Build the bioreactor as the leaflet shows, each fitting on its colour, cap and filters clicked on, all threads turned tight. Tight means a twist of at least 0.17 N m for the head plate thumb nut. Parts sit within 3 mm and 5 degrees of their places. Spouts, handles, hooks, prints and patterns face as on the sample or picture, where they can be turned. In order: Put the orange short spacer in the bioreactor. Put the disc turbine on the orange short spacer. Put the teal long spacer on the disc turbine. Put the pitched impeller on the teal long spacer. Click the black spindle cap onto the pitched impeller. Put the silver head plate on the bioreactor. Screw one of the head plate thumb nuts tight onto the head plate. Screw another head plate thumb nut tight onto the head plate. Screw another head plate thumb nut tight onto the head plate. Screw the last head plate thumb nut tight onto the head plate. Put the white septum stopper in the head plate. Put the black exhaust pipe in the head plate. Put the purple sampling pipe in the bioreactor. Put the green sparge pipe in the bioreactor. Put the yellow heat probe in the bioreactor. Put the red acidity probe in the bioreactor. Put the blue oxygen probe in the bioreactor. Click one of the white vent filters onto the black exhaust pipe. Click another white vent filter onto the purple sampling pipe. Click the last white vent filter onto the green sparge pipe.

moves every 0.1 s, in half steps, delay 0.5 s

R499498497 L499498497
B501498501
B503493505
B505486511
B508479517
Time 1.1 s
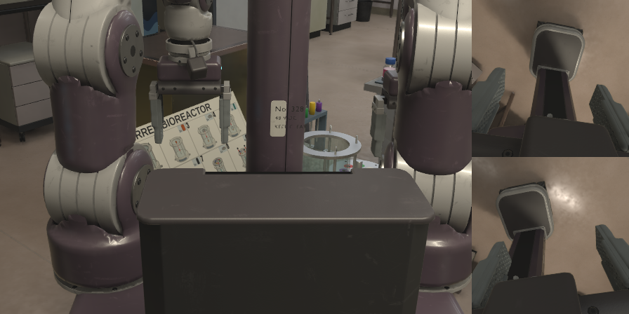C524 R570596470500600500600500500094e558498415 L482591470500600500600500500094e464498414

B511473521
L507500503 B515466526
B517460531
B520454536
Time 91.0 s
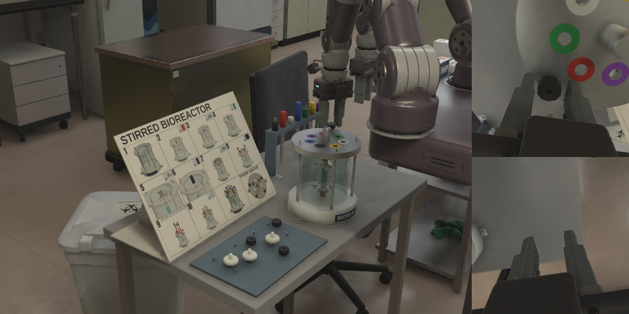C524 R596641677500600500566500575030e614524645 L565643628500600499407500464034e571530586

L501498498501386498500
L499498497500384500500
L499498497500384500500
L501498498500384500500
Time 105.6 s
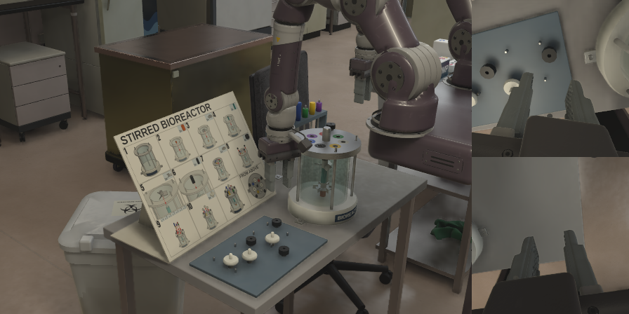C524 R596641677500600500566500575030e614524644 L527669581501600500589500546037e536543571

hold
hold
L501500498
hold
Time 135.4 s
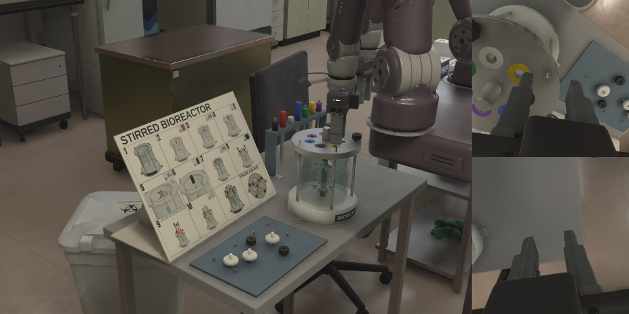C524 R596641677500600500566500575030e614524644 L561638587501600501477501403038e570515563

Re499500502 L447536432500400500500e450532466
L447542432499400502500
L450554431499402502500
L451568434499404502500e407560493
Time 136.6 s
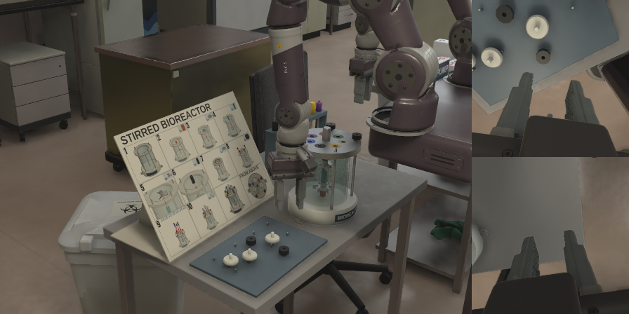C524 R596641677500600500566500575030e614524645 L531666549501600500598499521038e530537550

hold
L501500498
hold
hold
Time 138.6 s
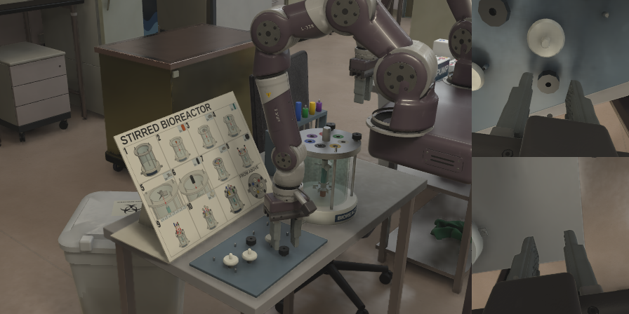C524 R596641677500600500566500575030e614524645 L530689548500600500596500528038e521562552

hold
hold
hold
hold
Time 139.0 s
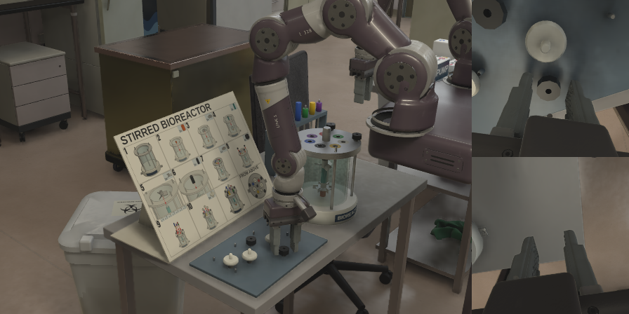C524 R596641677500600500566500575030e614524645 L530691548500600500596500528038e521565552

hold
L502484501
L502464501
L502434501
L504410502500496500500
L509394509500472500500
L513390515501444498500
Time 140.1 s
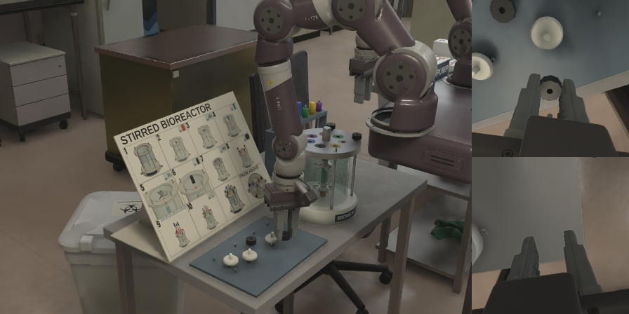C524 R596641677500600500566500575030e614524645 L530679548499600500596501529023e524552551

L530440536501394498500
L531448538501394498500
L536454543503394499500
L538456548503396499500e558464509
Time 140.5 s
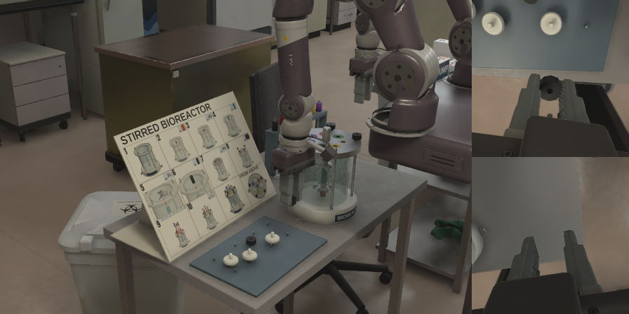C524 R596641677500600500566500575030e614524645 L533658552499600500568501573023e535531551

L540462551503396499500e563472502
L542464557501388498500e565476501
L547468561501388498500
L552478563501394498500
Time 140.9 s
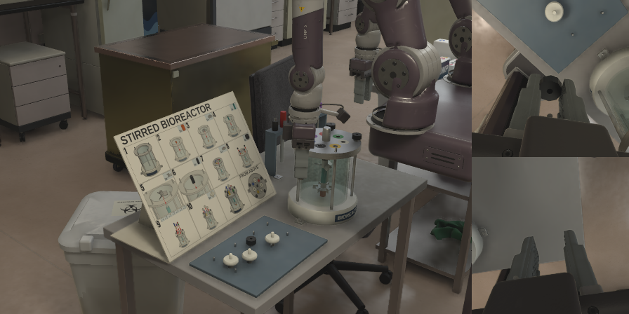C524 R596641677500600500566500575030e614524644 L539646559499600499500501600023e544519555

L556486570501400498500
L557492572501410498500
L551502561503434499500
L539508544503460499500
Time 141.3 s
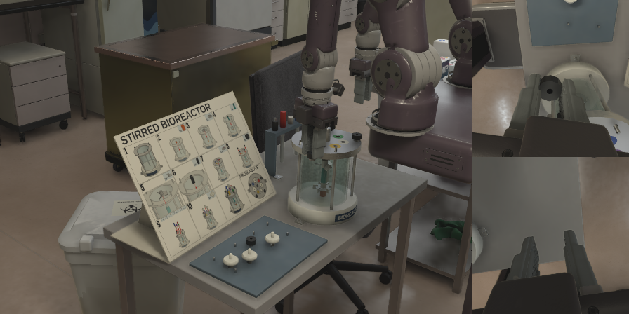C524 R596641677500600500566500575030e615525644 L547638570499600500432500574023e556513557

L522510523
L509508509501494498500
hold
hold
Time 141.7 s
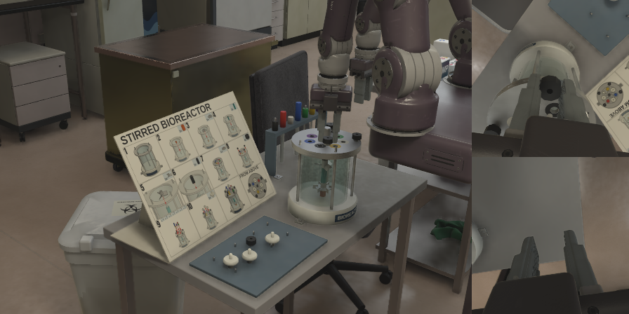C524 R596641677500600500566500575030e614525644 L557635583499600499401500512023e566512562

L499500497
hold
hold
hold
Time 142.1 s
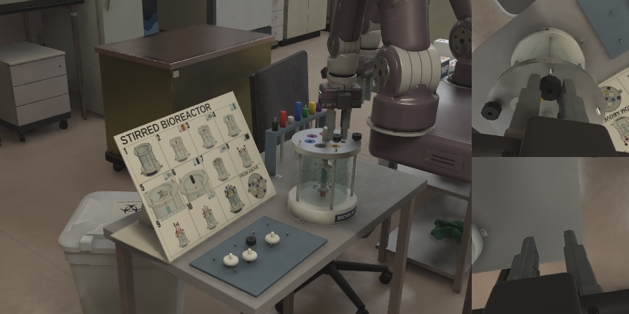C524 R596641677500600500566500575030e615525644 L563637590500600500400500494023e569514567

hold
hold
hold
L500498496
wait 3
L502506496
L501514494
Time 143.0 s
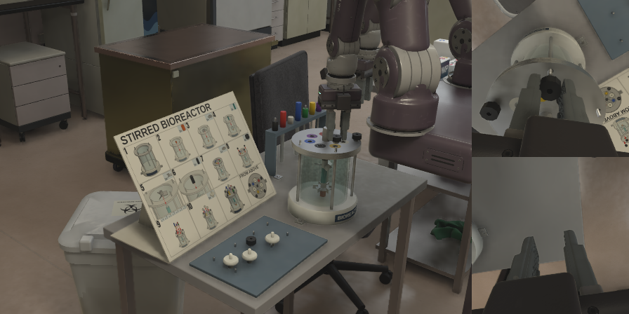C524 R596641677500600500566500575030e615525644 L563637590500600500400500494023e569514567

L500518496
L499516497
L502510496
hold
hold
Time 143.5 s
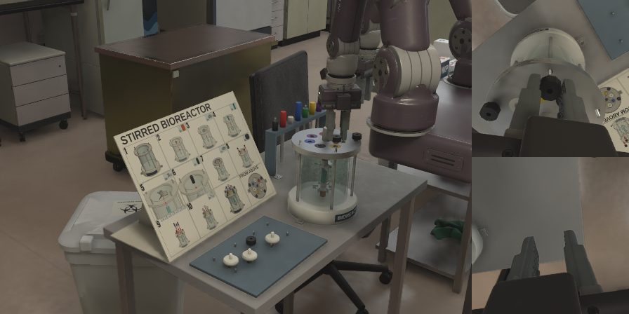C524 R596641677500600500566500575030e615525644 L563637590500600500400500494023e569514567

hold
L499504497
L501508498500508500500
L501506498500546500500
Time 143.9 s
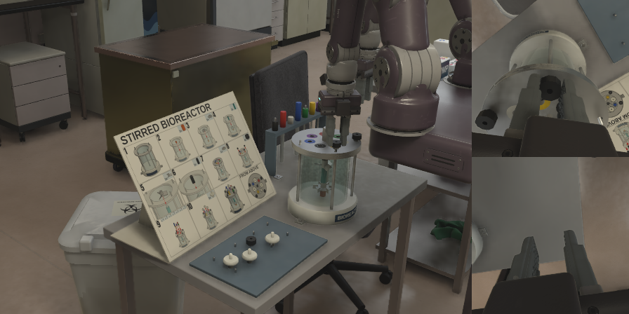C524 R596641677500600500566500575030e615525644 L563641589500600500400500494023e568517570

L499502497502588501500
L499500497502610501500
L499498497502616501500
L499498497502616501500
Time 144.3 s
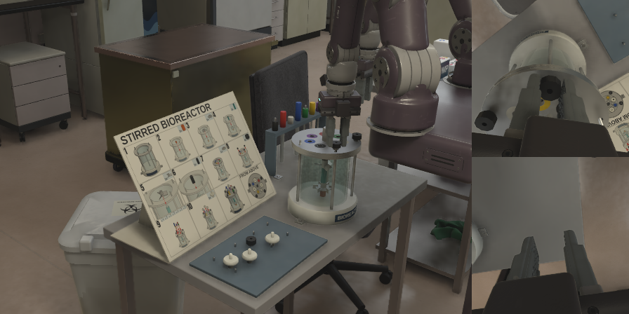C524 R596641677500600500566500575030e615525644 L563641589500600500400500494023e568517570

L499498497501616503500
L499498497501616503500
L499498497502616501500
L499498497502616501500
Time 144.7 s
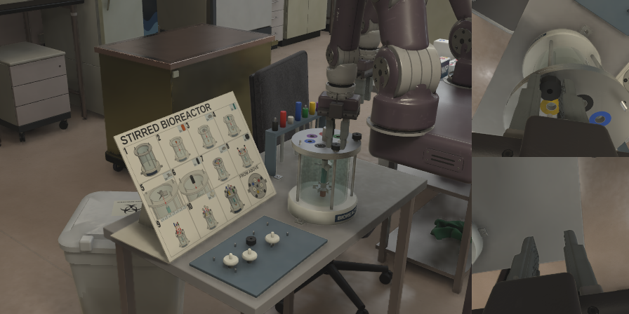C524 R596641677500600500566500575030e615525644 L563642589500600500410501544023e568518571

L499498497502616501500
L499498497500616500500
L499498497500616500500
L499498497500616500500
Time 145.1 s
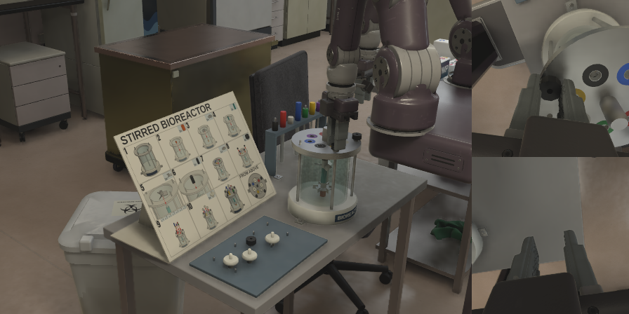C524 R596641677500600500566500575030e615525644 L563642589500600499473501596023e568518571

L499498497500616500500
L499498497500616500500
L499498497500616500500
L499498497500616500500
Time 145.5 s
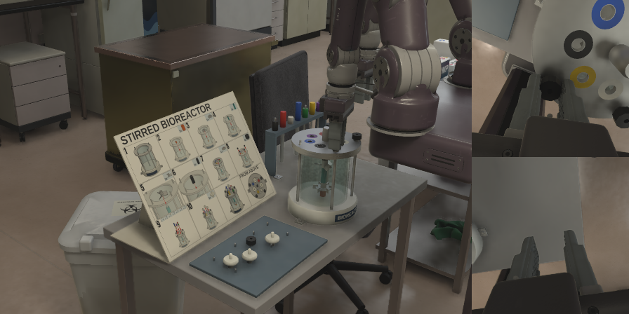C524 R596641677500600500566500575030e615525644 L563642589500600500553500585023e568518571

L499498497500616500500
L499498497499616502500
L499498497499616502500
L499498497499616502500
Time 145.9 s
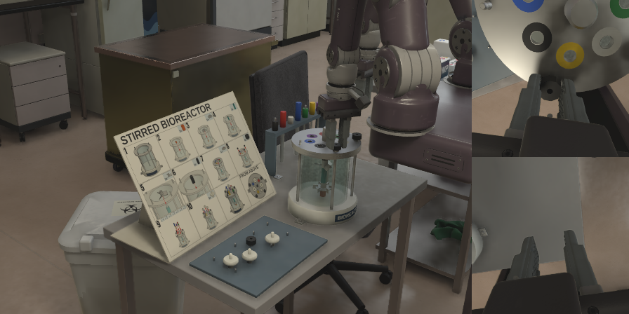C524 R596641677500600500566500575030e615525644 L563642589500600500598500517023e568518571

L499498497500616500500
L499498497500616500500
L499498497502616501500
L499498497501616503500
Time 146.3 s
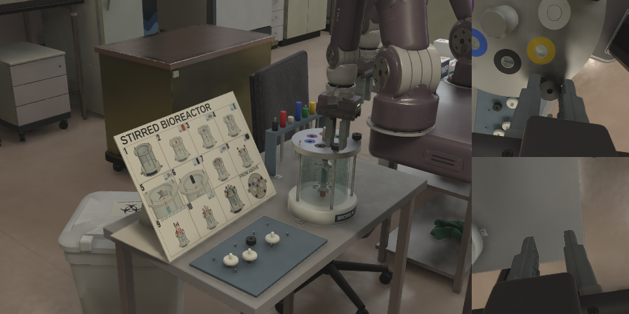C524 R596641677500600500566500575030e615525644 L563642589500600500579500439023e568518571

L499498497501616503500
L499498497502616501500
L499498497500610500500
L499498497500572500500
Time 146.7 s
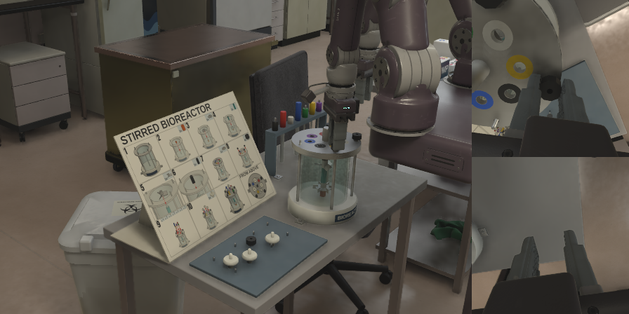C524 R596641677500600500566500575030e615525644 L563643589500600500508500400023e568518571

hold
hold
hold
L499500497500500500511
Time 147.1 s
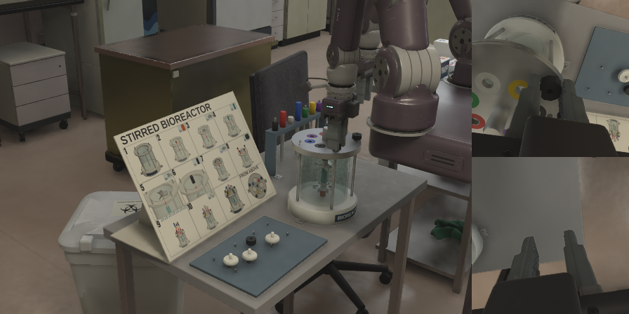C524 R596641677500600500566500575030e615525644 L563643589500600500431500427023e568518571

L499502497500492500500
L499502497500454500500
L502500496500412500500
L502500496500388500500
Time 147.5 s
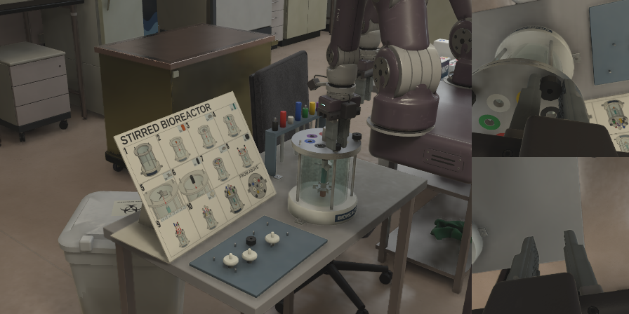C524 R596641677500600500566500575030e615525644 L563643589500600500412500452023e568518571

L502498496500384500500
L501498498500384500500
L501498498500384500500
L499500497500384500500
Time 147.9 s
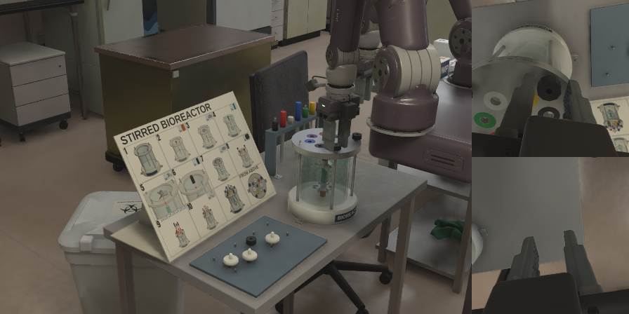C524 R596641677500600500566500575030e615525644 L563643589500600500419500442034e568519571

L499500497500384500500
L502498496500384500500
L502498496501384498500
L502498496501384498500
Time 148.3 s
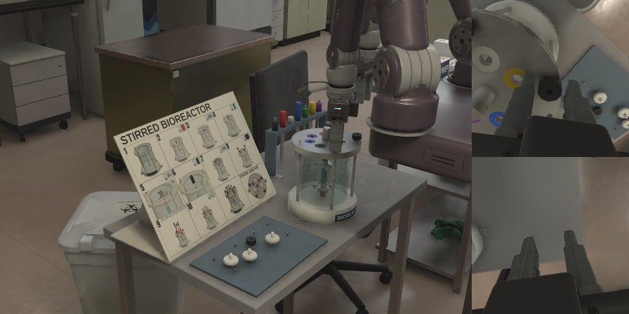C524 R596641677500600500566500575030e615525644 L563643589500600500487500401034e568519571

L499500497500384500500
L499500497500384500500
L501498498500384500500
L501498498500384500500
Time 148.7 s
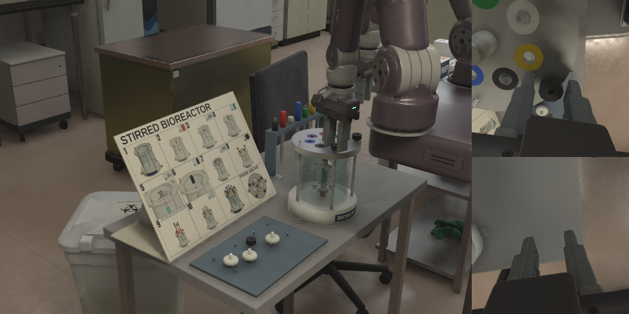C524 R596641677500600500566500575030e615525644 L563643589500600500565500424034e568519571

L502498496500384500500
L502500496501384498500
L501498498501384498500
L499498497500384500500
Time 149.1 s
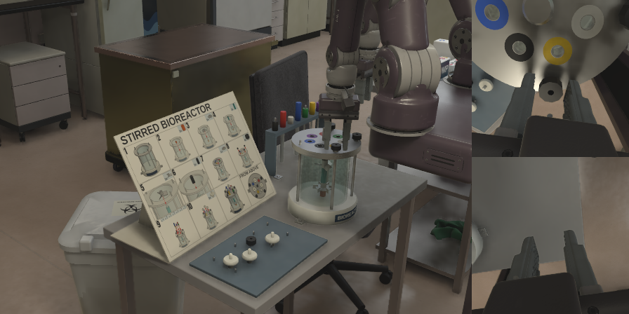C524 R596641677500600500566500575030e615525644 L563643589500600500600500497034e568519571

L499498497500384500500
L501500498500384500500
L501498498502392501500
L502498496502430501500
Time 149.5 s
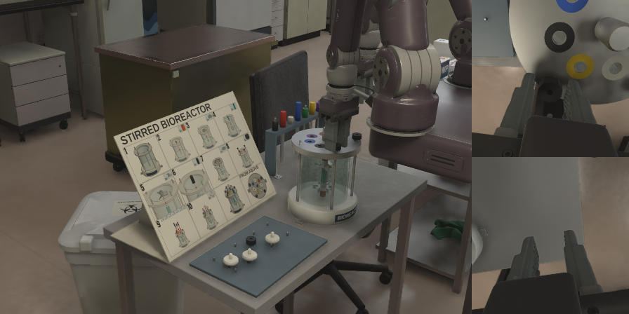C524 R596641677500600500566500575030e615525644 L563643589500600500569500572034e568519571

L502498496500472500500
hold
L499500497500500500466
hold
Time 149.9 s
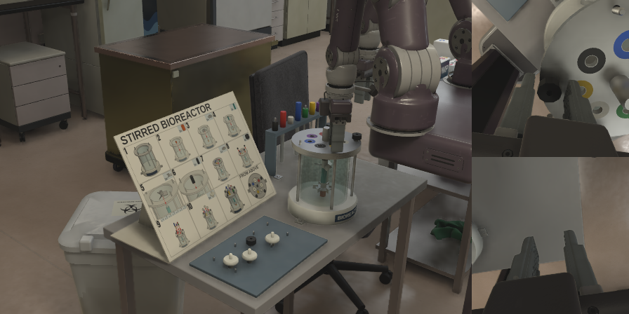C524 R596641677500600500566500575030e615525644 L563643589500600499493501600034e568519571

hold
hold
L501498498502508501500
L501498498502548501500
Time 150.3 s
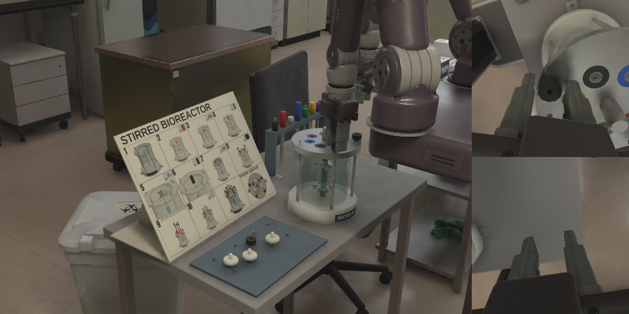C524 R596641677500600500566500575030e615525644 L563643589500600499462500592034e568519571

L501498498500590500500
L501498498500612500500
L499498497500614500500
L499498497500616500500
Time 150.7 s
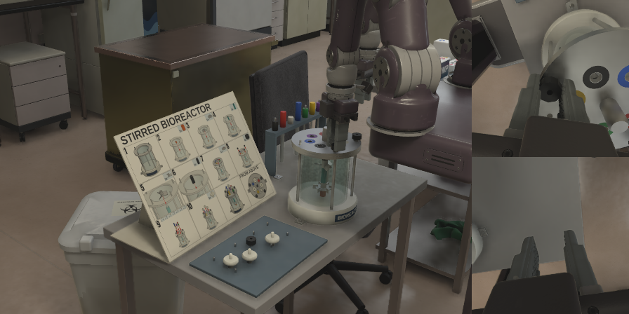C524 R596641677500600500566500575030e615525644 L563643589500600499462500593023e568519571

L499498497500616500500
L499498497500616500500
L499498497500616500500
L499498497500616500500
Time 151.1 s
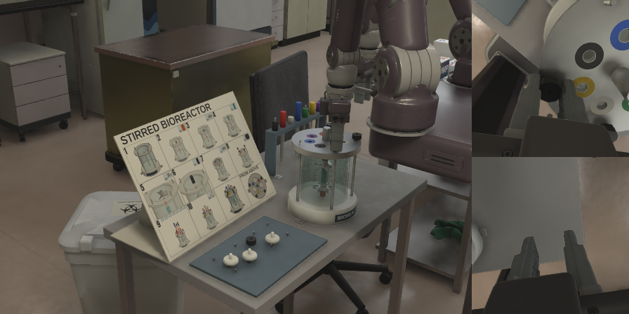C524 R596641677500600500566500575030e615525644 L563643589500600500524500597023e568519571

L499498497500616500500
L499498497500616500500
L499498497502616501500
L499498497502616501500
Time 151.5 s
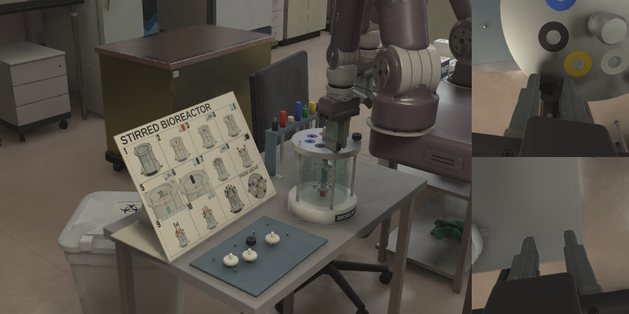C524 R596641677500600500566500575030e615525644 L563643589500600500588500547023e568519571

L499498497502616501500
L499498497501616503500
L499498497501616503500
L499498497502616501500
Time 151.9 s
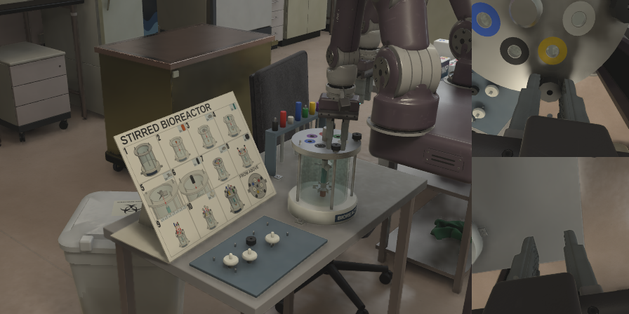C524 R596641677500600500566500575030e615525644 L563643589500600500594500466023e568519571

L499498497502616501500
L499498497502618501500
L499498497502618501500
L499498497502616501500
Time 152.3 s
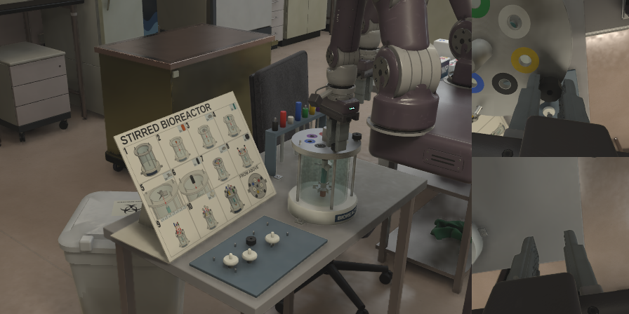C524 R596641677500600500566500575030e615525644 L563643589500600500538500408023e568519571

L499498497502608501500e498500504
L499498497502570501500
L499498497502528501500
hold
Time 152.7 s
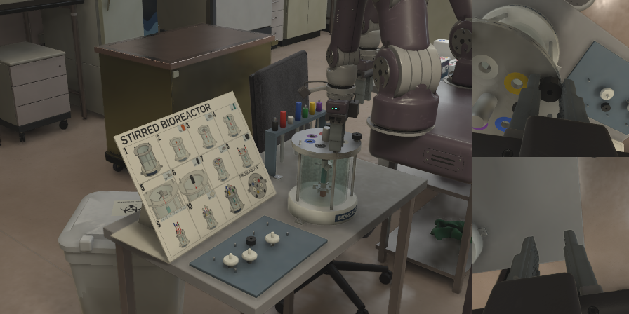C524 R596641677500600500566500575030e615525644 L563643589500600499456500410023e568519571

hold
L499498497502500501510
hold
L499498497
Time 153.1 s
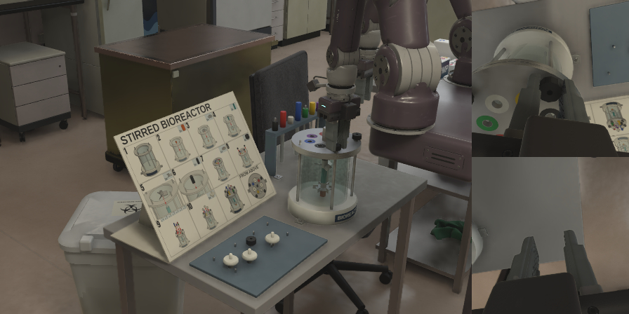C524 R596641677500600500566500575030e614524644 L563643589500600499412500452023e568519571

hold
L501498498500492500500
L501498498500452500500
L501498498500410500500
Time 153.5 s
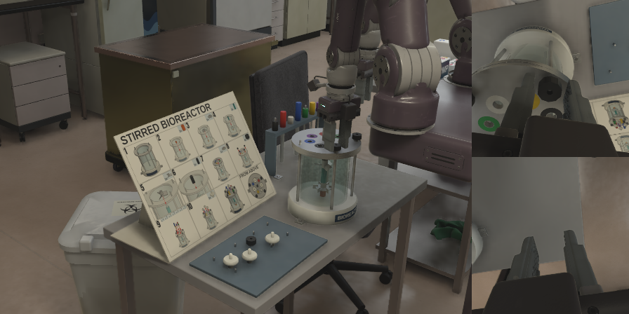C524 R596641677500600500566500575030e614524644 L563643589500600500412500453033e568519571

L501500498501390498500
L501500498501386498500
L500498496500384500500
L500498496500384500500
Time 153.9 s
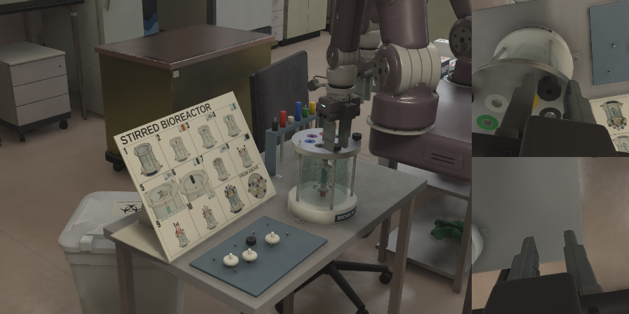C524 R596641677500600500566500575030e614524644 L563643589500600500415500448033e568519571

L501498498500384500500
L501498498500384500500
L501498498500384500500
L499500497501384498500
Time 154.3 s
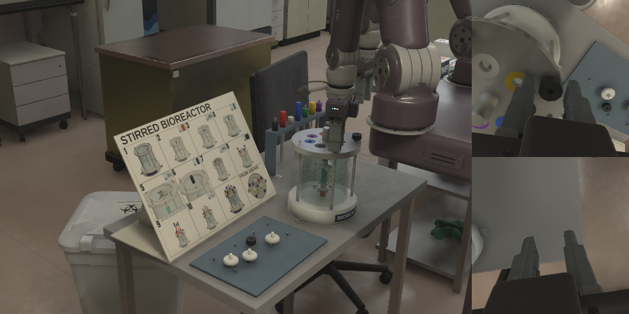C524 R596641677500600500566500575030e614524644 L563643589500600500476500403033e568519571

L500500496501384498500
L500498496500384500500
L501498498500384500500
L501498498501384498500
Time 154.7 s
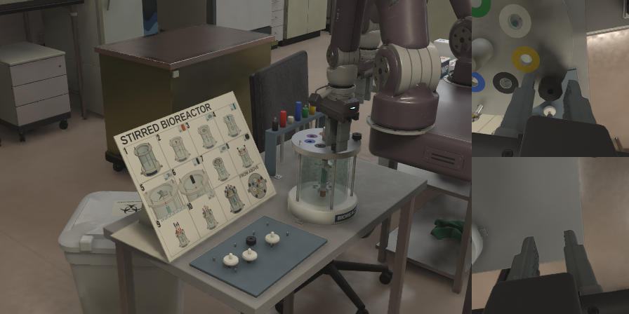C524 R596641677500600500566500575030e614524644 L563643589500600500556500417033e568518571

L502500496501384498500
L502500496500384500500
L501498498500384500500
L501498498500384500500
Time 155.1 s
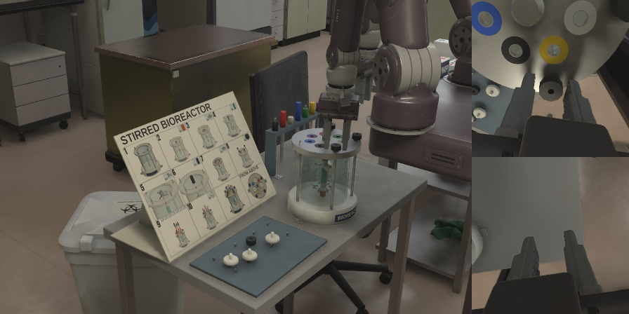C524 R596641677500600500566500575030e614524644 L563643589500600500599500486033e568519571

L499498497501384498500
L499500497501384498500
L501498498500384500500
L502498496500392500500
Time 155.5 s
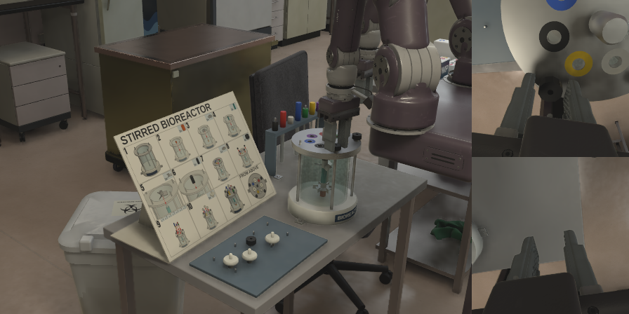C524 R596641677500600500566500575030e614524644 L563643589500600500577500564033e568519571

L502498496500430500500
hold
hold
L501500498502500501467
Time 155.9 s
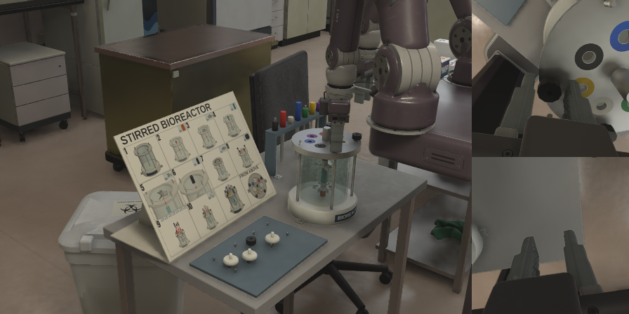C524 R596641677500600500566500575030e614524644 L563643589500600500503500600033e568519571

hold
hold
hold
L499498497500508500500
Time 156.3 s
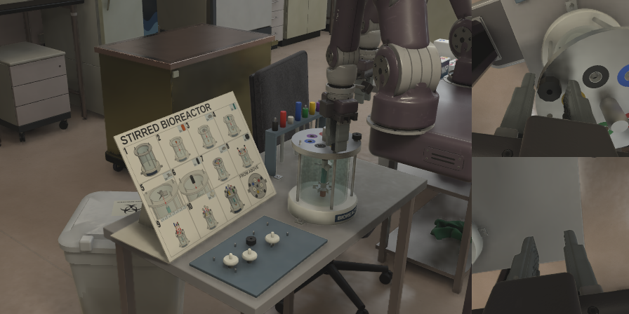C524 R596641677500600500566500575030e614524644 L563643589500600499463501593033e568519571

L499498497500548500500
L499498497500590500500
L499498497500612500500
L501498498500614500500
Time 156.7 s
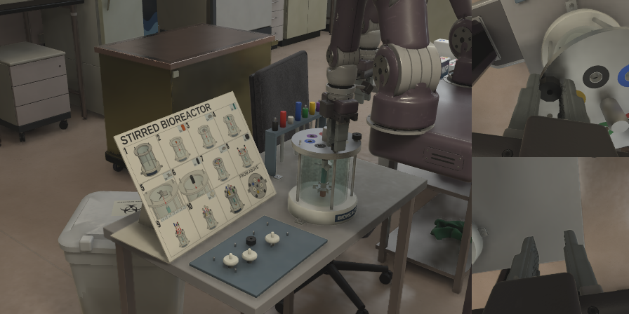C524 R596641677500600500566500575030e614524644 L563643589500600500463500593024e568519571

L499498497500616500500
L499498497500616500500
L499498497500616500500
L499498497502616501500
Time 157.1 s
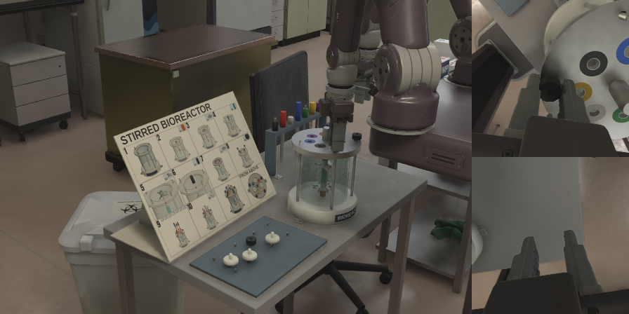C524 R596641677500600500566500575030e614524644 L563643589500600500505500600024e568519571

L499498497502616501500
L499498497502616501500
L499498497501616503500
L499498497501616503500
